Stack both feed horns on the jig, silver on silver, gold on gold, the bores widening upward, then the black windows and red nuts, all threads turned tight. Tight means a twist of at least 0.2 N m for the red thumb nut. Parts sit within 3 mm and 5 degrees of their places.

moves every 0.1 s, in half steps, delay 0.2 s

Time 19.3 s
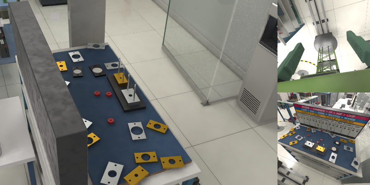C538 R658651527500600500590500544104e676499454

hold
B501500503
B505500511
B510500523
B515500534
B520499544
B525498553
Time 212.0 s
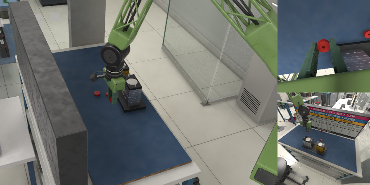C538 R488720508500600500448500585026e533553489

R530462550500438500500
R545462545500438500500
R559462540500438500500
R571462535502438500500
R574464531502440500500
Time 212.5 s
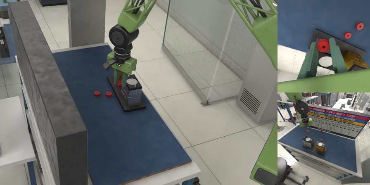C538 R496709522500600500409500542026e544545497

R558478522500448498500
R535496513500460498500
R514506505500476498500
R504502502500492500500
hold
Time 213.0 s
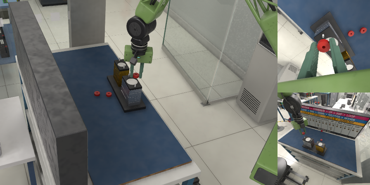C538 R510703528500600500400500496026e555536501

hold
hold
hold
R500522502
R500544502500498500500
R498544502500484500500
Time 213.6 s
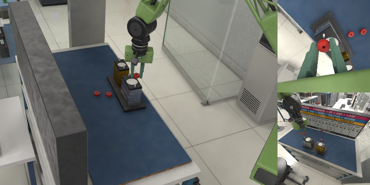C538 R511704528500600500400500495026e555536502

R500526500500468500500
R502514500500456500500
R500512500500450500500
R500508500500444500500
R500508498500442500500
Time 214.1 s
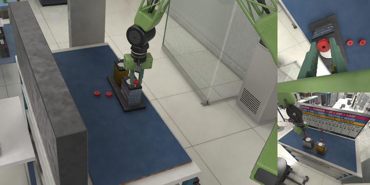C538 R511712528500600500404500474026e550542505

R500510498500442500500
R500512498500446500500
R502512498500466500500
hold
hold
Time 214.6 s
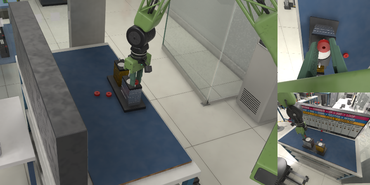C538 R510713528499600500432500426026e550543505

R500508500500500498500
hold
hold
R500504500
R500508500500506500500
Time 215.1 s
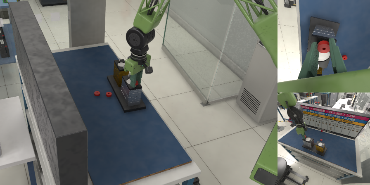C538 R511714528500600500434500425024e549544505

R500508500500534500500
R498504502500564502500
R500504502500578500500
R500502502500582500500
R500502502500582500500
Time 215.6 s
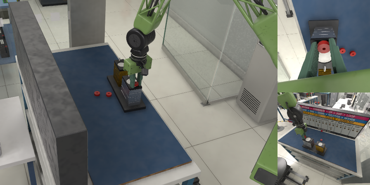C538 R511715528500600500418500443024e548545506

R500500502500580500500
R500500502500580500500
R502500502500582500500
R502500502498582500500
R502500502498582500500
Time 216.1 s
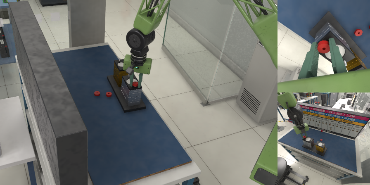C538 R510715528500600501402500522024e548545505

R502500502500582500500
R502500502500580500500
R504500502500580500500
R504500502500582500500
R504500500500582500500
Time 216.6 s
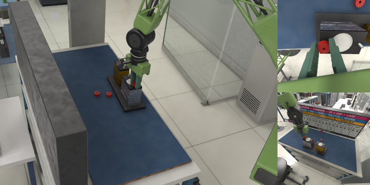C538 R510715528499600500444499583024e548545506

R504500500498582500500
R504500500498580500500
R504500500500580500500
R504500500500582498500
R504500500498582500500
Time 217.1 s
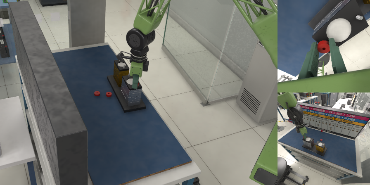C538 R510715528499600500517500599024e548545506

R504500498500580500500
R504500498500580500500
R502500498500582500500
R502500498500582500500
R502500498500582500500
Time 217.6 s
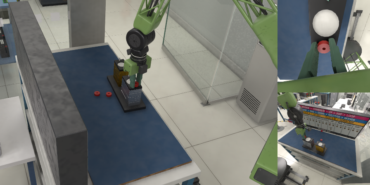C538 R510715528499600500580500560024e548545506

R502500498500582500500
R502500498500580500500
R500500498500580500500
R500500498500582500500
R500500498500582500500
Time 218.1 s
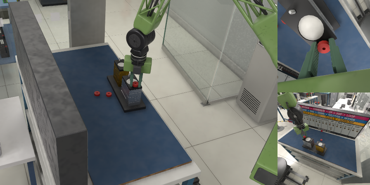C538 R511715528500600500599500488024e548545506

R500500498500580500500
R500500498500580500500
R498500498500582500500
R498500498500582500500
R498500498500580500500
